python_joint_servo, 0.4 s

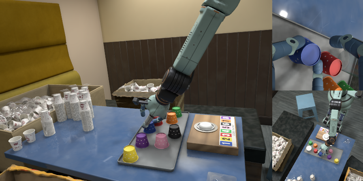R joints -20 66 76 85 -29 9, 661 146 50, 60 -25 -76, 2 -95 32, 44, tips 0 -30 146, 25 15 146, -26 15 146. Torso joints 259. Camera 284 823 419, 50 -81 -29, -86 -49 -10
arm.servo_j([-0.354, 1.143, 1.325, 1.478, -0.503, 0.160])
arm.gripper.move(0.044)
arm.move_thumb(0.000, -0.030, 0.146)
arm.move_index(0.025, 0.015, 0.146)
arm.move_middle(-0.026, 0.015, 0.146)
torso.move(0.259)

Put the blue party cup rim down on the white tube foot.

arm.servo_j([-0.354, 1.134, 1.334, 1.478, -0.502, 0.159])
arm.gripper.move(0.025)
arm.move_thumb(0.000, -0.028, 0.145)
arm.move_index(0.022, 0.013, 0.145)
arm.move_middle(-0.022, 0.012, 0.145)
